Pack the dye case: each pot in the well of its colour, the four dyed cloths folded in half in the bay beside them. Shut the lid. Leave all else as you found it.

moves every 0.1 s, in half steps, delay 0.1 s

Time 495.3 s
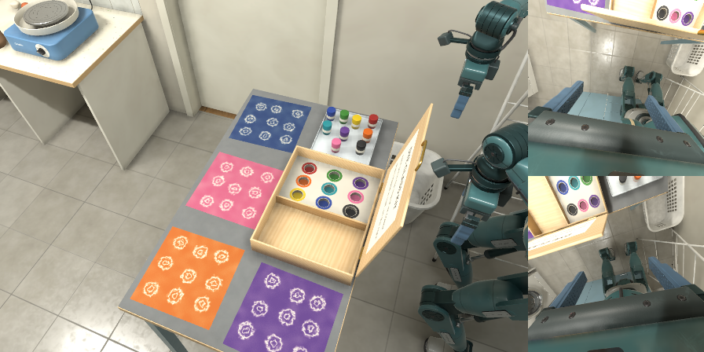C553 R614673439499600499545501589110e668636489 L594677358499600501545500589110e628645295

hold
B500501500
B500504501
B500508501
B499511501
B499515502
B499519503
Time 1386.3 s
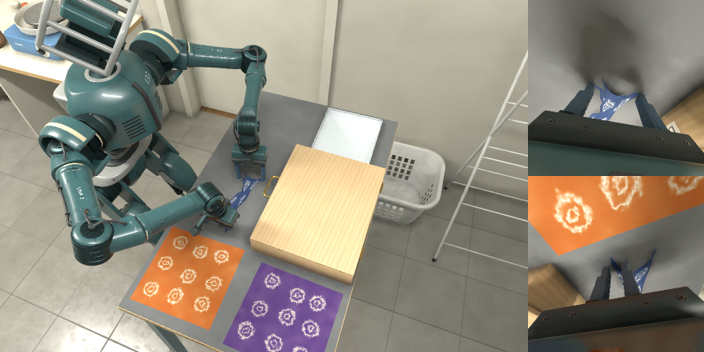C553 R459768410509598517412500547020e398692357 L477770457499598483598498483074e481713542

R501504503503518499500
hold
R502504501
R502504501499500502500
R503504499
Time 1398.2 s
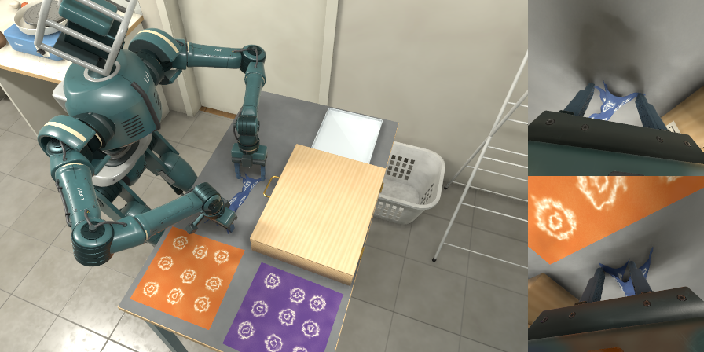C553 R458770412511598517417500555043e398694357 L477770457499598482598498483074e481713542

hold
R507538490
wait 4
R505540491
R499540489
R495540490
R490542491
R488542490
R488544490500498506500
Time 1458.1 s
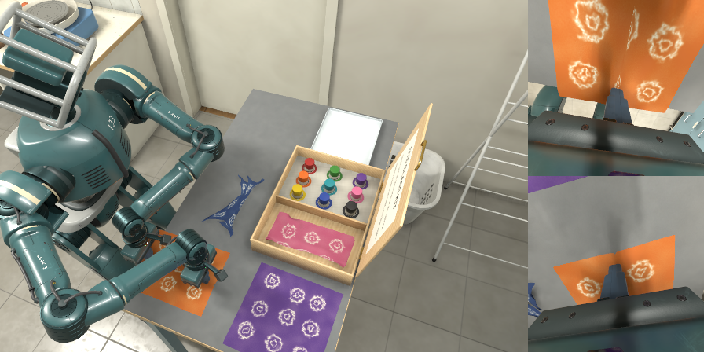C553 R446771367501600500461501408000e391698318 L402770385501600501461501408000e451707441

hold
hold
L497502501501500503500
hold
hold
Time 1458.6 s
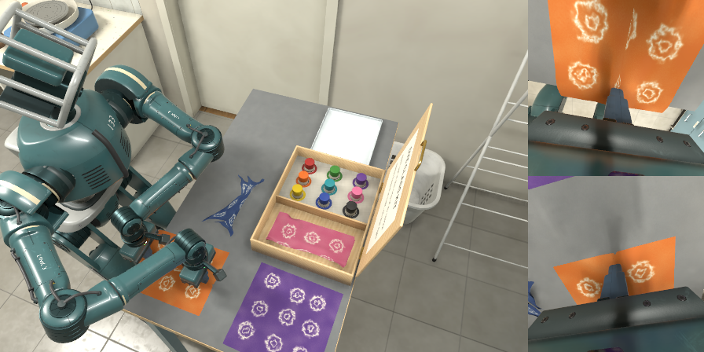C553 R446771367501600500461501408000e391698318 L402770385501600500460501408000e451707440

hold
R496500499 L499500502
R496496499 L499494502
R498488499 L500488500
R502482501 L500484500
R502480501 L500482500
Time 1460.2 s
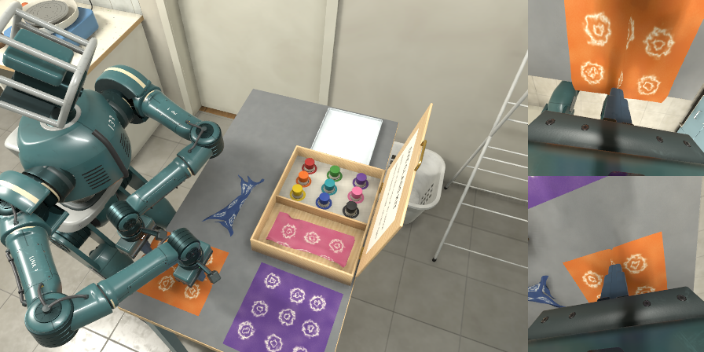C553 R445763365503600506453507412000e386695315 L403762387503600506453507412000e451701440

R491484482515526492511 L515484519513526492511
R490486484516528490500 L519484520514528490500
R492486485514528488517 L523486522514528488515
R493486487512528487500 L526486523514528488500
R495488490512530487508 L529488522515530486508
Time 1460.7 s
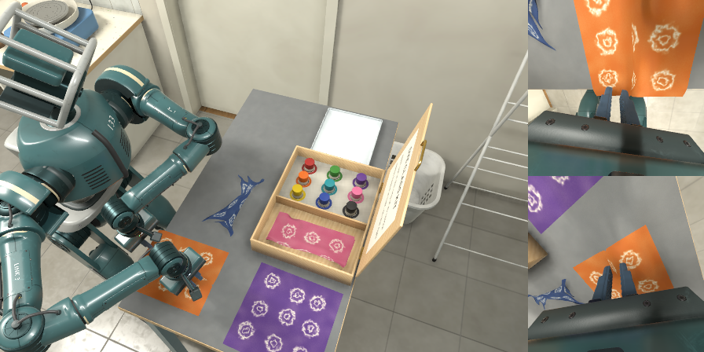C553 R442758361515597517435523428019e373696308 L407758392515598516434522428019e450696438

R496492492513530485500 L533490523513530485500
R496494492513530485509 L535492521511530485509
R498494493511530485500 L537494522511530485500
R499496496509528484509 L538498520509528484509
R499498497507528483500e466498494 L540498519507528483500
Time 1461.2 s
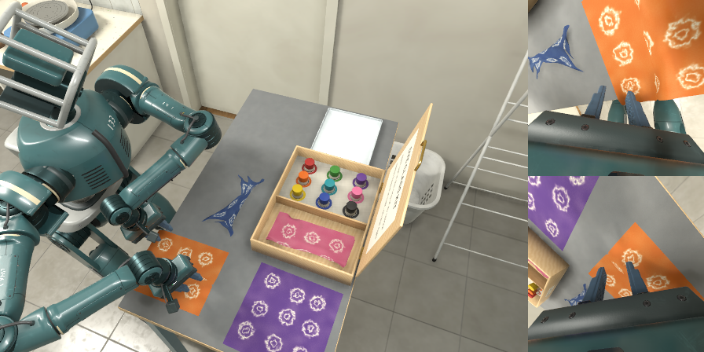C553 R441756359533592522422539452036e361697305 L416755398533592521422539452036e451690439

R496498499507530483509 L542496519507530483509e503470509
R497496501508530481500 L542496519508530481500e501466509
R497500501506530481509 L541500517506530481508e501472509
R497500501503530482500 L541500515505530483500
R496500505503530482508 L542500513503528482509
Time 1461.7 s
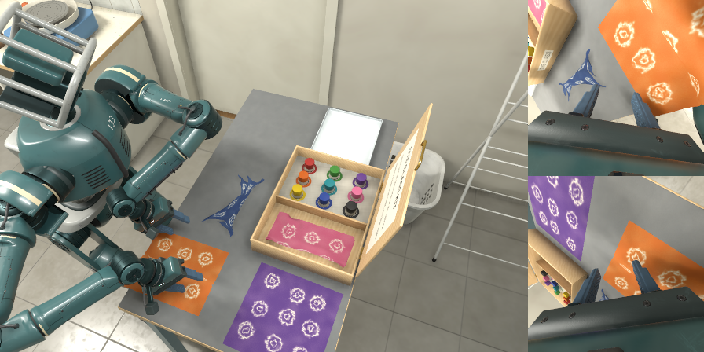C553 R440755359553583516420555477061e353699304 L427755403553583516420555477061e451683441

R496498507503530482500 L542500513502528482500
R496498507502530482506 L543500511502530482507
R496500507500530481500 L543500511502530482500
R495500509500530481500 L543500509499530483500
R495498509500528487500 L540500506499528489500
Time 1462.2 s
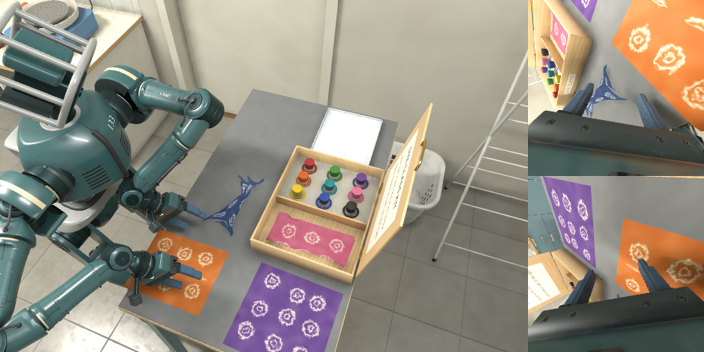C553 R439755360568573501427568500076e352704304 L439755407569573501427569501077e453677446

R495498511501528496500 L537500503499528496500
R493500510500528500500 L533500502500526500500
R493500508500524500500 L531500501499524502500
R495500509500520500500 L527500502500520500500
R496500507500516500500 L521500500500518500500
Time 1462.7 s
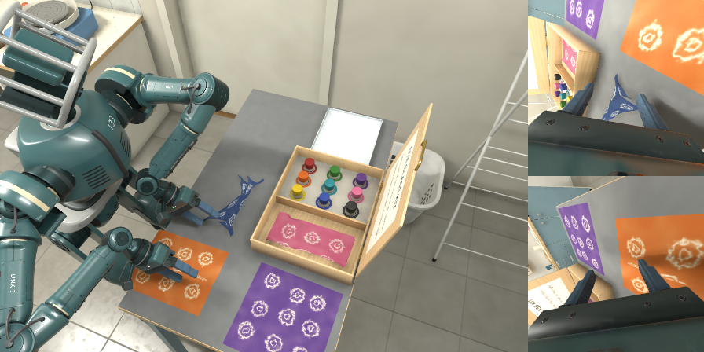C553 R437755363570569483433572518076e362710307 L449755408570569483433572518077e457672456

R496500507500514500500 L515502498500514500500
R496500505500512500500 L513500500500510500500
R499502504 L508500500500506500500
R499502502499504502500 L506500500500504500500
hold
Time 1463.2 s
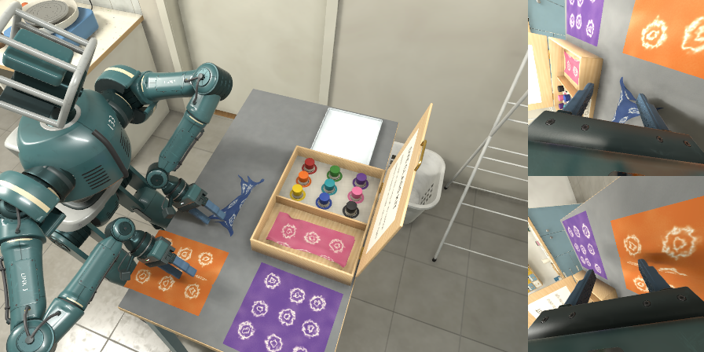C553 R436755365568569475436572526076e369713309 L453755408567569475436572526077e458669462

hold
hold
B497499500
B488496500
B475491500
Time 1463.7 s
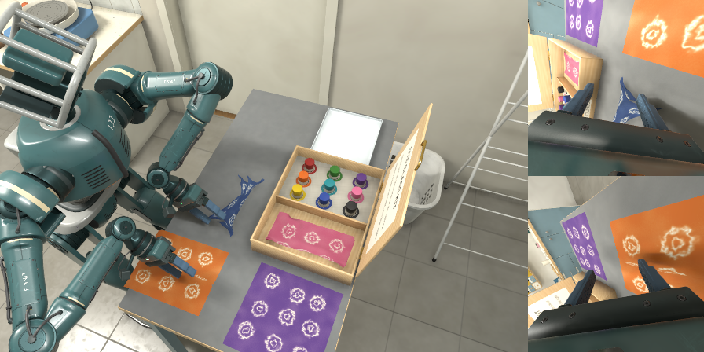C553 R436755365567570474436572527076e370714310 L453755408567569474436572527077e458669462

B461486500
B452483501
B445481501
B444480501
B444480500
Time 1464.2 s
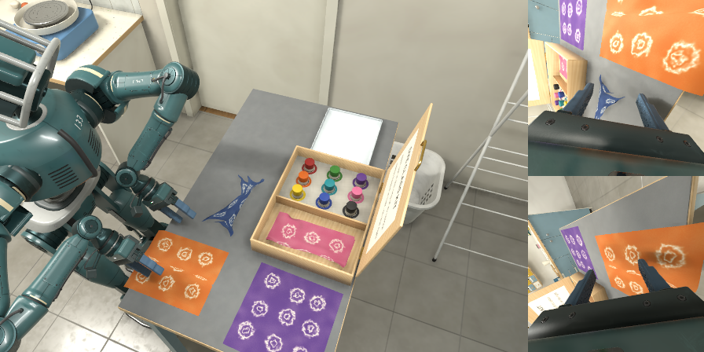C553 R411755366567570475436572527076e348714311 L427755410567569474436572526077e436669463

B449482500
B456485500
B466488501
B479492501
hold
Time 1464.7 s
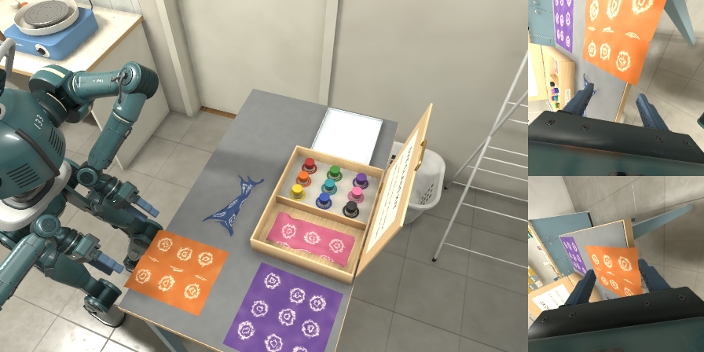C553 R385755368567569475436572526076e320714312 L402754411568569474436572526077e408669465

L504502499499500502500
hold
hold
hold
hold
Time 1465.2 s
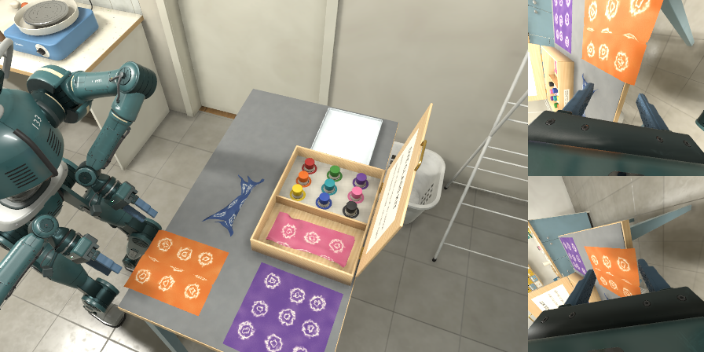C553 R385755368567570475436572526076e319714312 L401754411567570474436572526077e407669465

hold
R500504500 L500504500
R501508498 L501508498
R503514499 L503514499
R503520499 L503520497
R503526497498500499500 L504526495
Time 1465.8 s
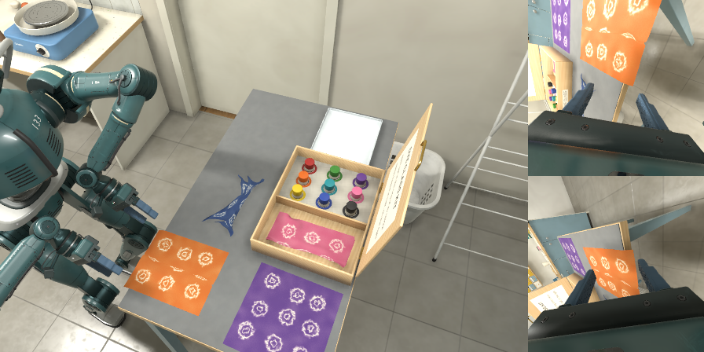C553 R385758368567570475435572526076e318714313 L402757411567570474435572526077e407670465

R505532497 L504532495499500497500
R505534497e516482501 L506534495
R507532498e540442500 L506534495
R510532495e551428505 L510532495498498499500
R513530492e547436510 L515528492
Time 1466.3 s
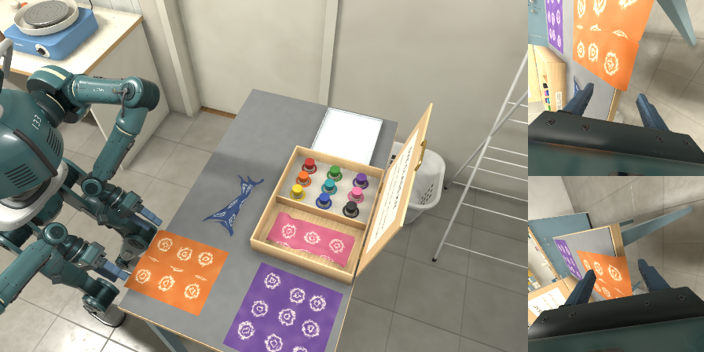C553 R387766367567569474436572526076e322711313 L403765409568569474436573525077e407677461

R518524489499500502500e534458511 L520524489
R524520489e526474510 L523520488
R524516489 L524516489
R524510491 L524510491
R519506491 L521506492
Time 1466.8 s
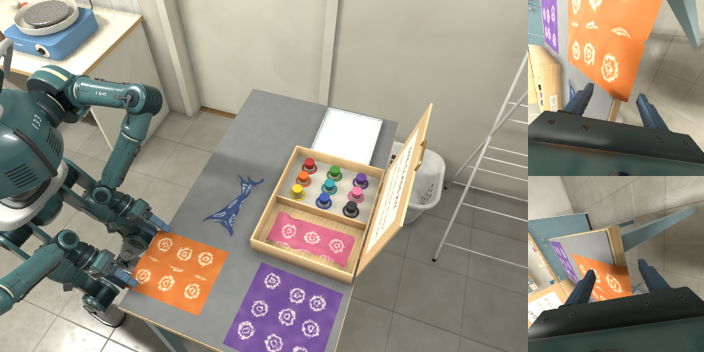C553 R392772364567569474435572526076e331701316 L409771406568568474436573524077e408682460

R516504495 L516504495
R511502497 L511502497
R507500498 L507500498
hold
hold
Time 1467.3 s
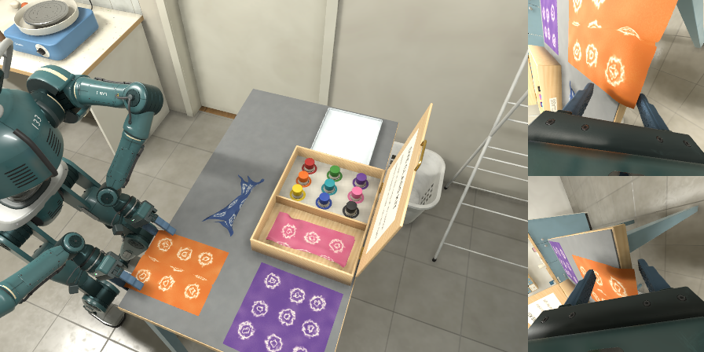C553 R396773363567570474435572526076e331701316 L413772405568568474436573524077e409682461

hold
R500494500 L500496500
R501490498 L501490498
R503482499 L501482498
R503478499 L503476499500500500497
R503476499 L504474499
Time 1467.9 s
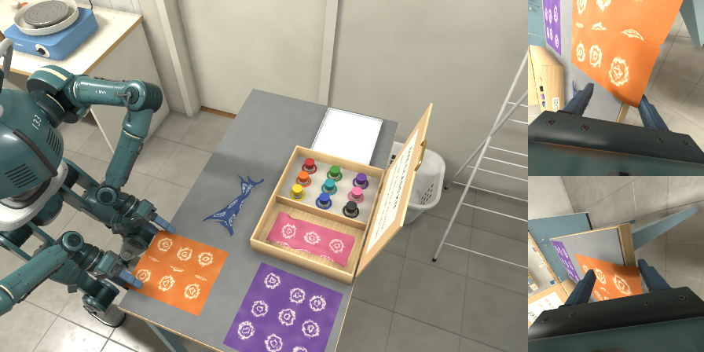C553 R396770363567570474435572526076e331700316 L413769405568568474436573524076e408680462

R503478499500500500490 L503478499500500500493
R502482501 L501484498
R497488501500500500480 L498490499500500500488
R496496501 L495496503
R493504502498500499485 L492502504500500500484
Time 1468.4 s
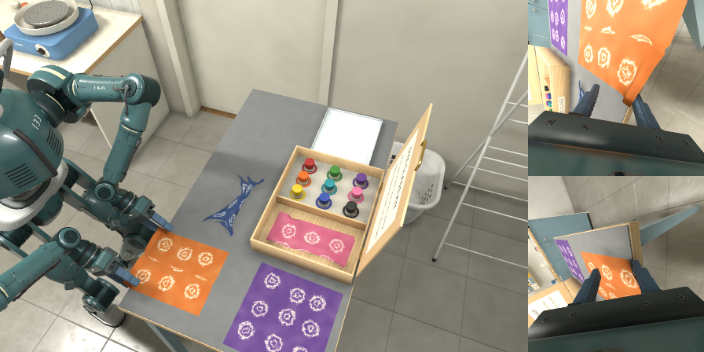C553 R396765363567570474435572526054e330697315 L413764405568568474436573524054e408676463

R492508504 L492506504
R492510504500500500484 L491510503501500498484
R491510503 L491510503
R491510503500500500485 L491510503500500500486
R491510503 L491510503
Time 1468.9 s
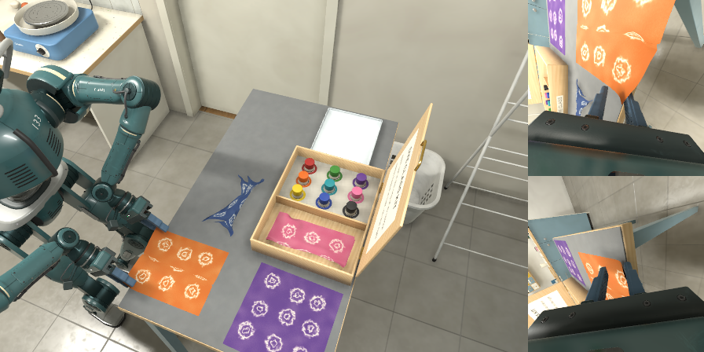C553 R394767363567569473436572525026e330698315 L411766406569568474437573524026e408677462

R492510506500498500488 L492510504500500500488
R492508504e502500501 L492508504
R493508502500500500490 L492508504500500500489
R493506502 L493508502
R495506503 L495506503
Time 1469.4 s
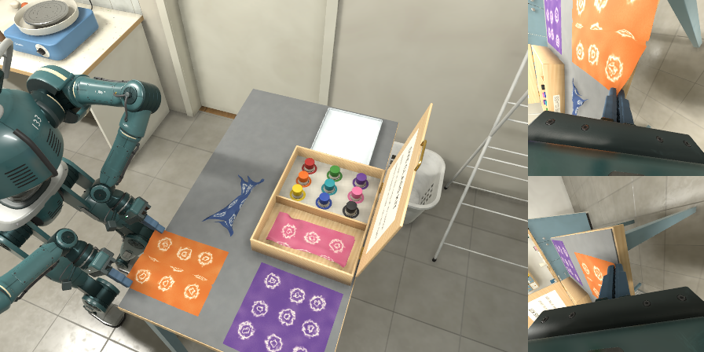C553 R392770364567569474435572525002e330699315 L408769407569568474437573524002e408680461

R497504501
hold
hold
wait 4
R497498501 L502496501
R497486501e500482500 L503484499e501484503
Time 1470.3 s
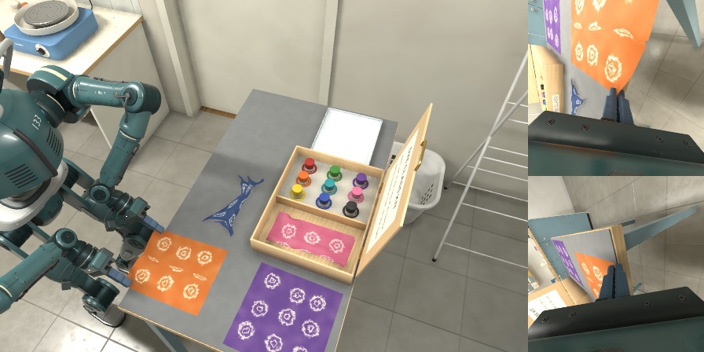C553 R391770364568569473436573525002e330700315 L408769407569568474437573524002e408680460

R500468500e500464500 L501466498e501468503
R501452498e498454499 L500454500e501456503
R501450498e496454499 L499450502e499452502
R500452500e498454499 L500452500e499452502
R500460500e500460500 L500460500e500460500
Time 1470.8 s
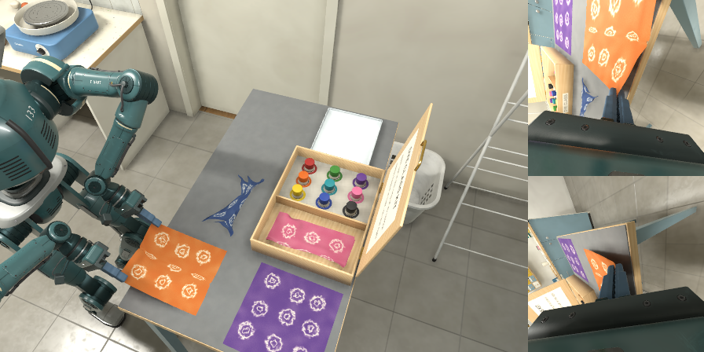C553 R391759364567569474435572525002e330691315 L408758407569568474437573524002e408671461

R500464500e500462500 L500464500e500462500
R500474500e502468501 L500474500e501472496
Re503486503
hold
hold
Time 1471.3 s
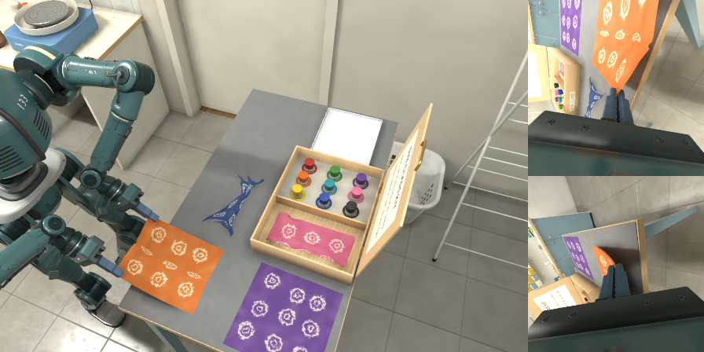C553 R391753364567569474435572525002e330682315 L408752407569568474437573524002e408663460

hold
hold
R500498500
hold
hold
R500498500 L500498500
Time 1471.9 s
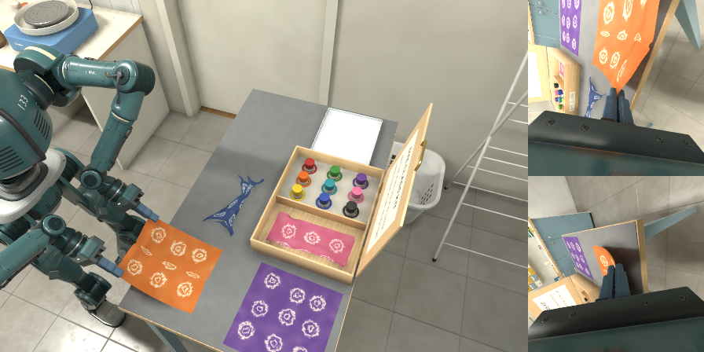C553 R391753364567569474435572525002e330683315 L408752407569568474437573524002e408663460

R503496499502500501500 L500496500501500503500
R503490499 L500490500
R503484499501500503500 L503484499501500503500
R504478499 L503478499501500503500
R504472499501500504500 L505472497501500504500
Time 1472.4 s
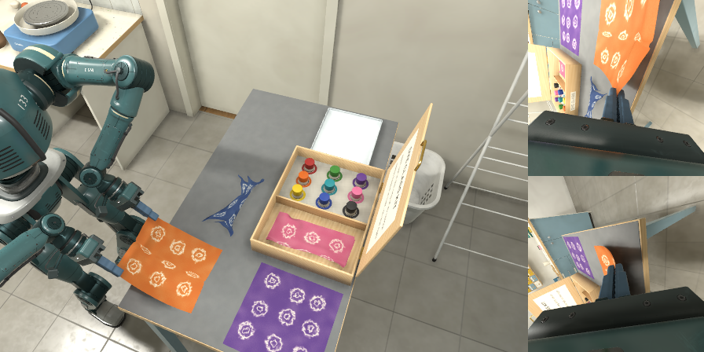C553 R392750364566570474435571526002e330681315 L409749407567569475435572525002e408661462

R505466497503500505500 L505466497501500504500
R507462498503500505500 L507462498503500505500
R509460497503500505500 L508458496503500505500
R509458497503502505500e494464498 L508458494503500505500
R509458497502502507500 L509458497503500505500
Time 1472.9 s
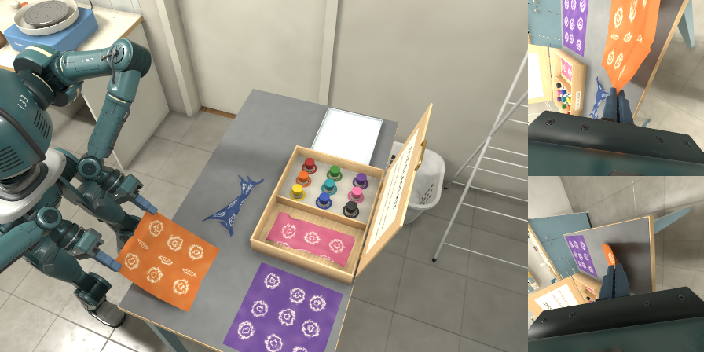C553 R394740364563574476432568527002e328675314 L410739406564573476432569526002e407653467

R509458497502500507500 L509458497502500507500
R510458495502498507500 L509458497502500507500
R512458495502498507500 L508458496502498507500
R514458494501496509500 L505456497501494509500
R517458493501492509500 L503458499501492509500
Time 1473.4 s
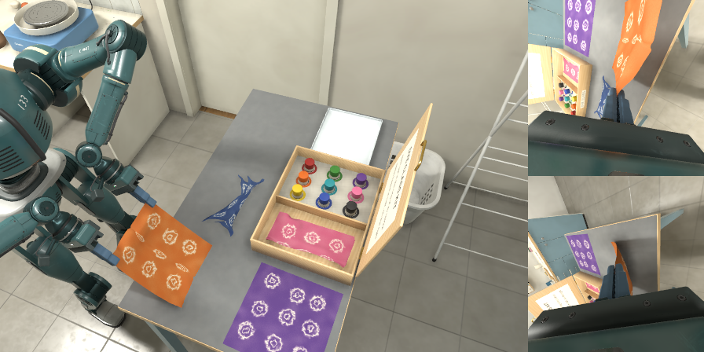C553 R396729363558578478427563528002e326666314 L412728405560577478428564527002e406644473

R519458491501488509500 L500458500501488509500
R524458491501484511500e489470503 L498458499499484510500
R528460492501480511500 L496458499499480510500
R531460493499478510500 L494458500499478510500
R536458492496476511500 L490460499498476512500
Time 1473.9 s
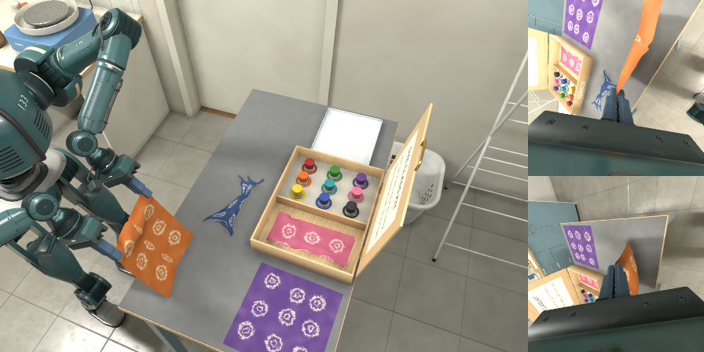C553 R403717361553583486418555517002e323659314 L411716405555582486419557516002e403639477

R540460493496472511500 L492460500496472511500
R544460495496470511500 L494460500496470511500
R543464497496470511500 L494462498494470513500
R544464499494470513500 L495464496494470513500
R546466502492470512500 L495466496495470511500
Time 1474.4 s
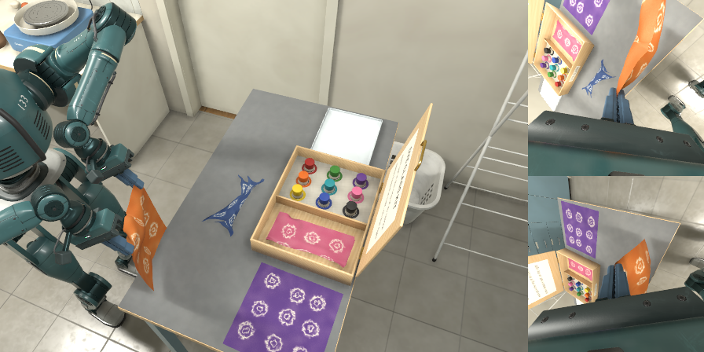C553 R414707359546589496411546493002e326655317 L409706405547588496412547491002e401635477

R547468504493470510500 L495468494493472510500
R546472506491470510500 L498470493490472512500
R546474508490470512500 L499472491490470512500
R547476510490470512500 L499476491490468512500
R545478510488470511500 L497478489488470511500
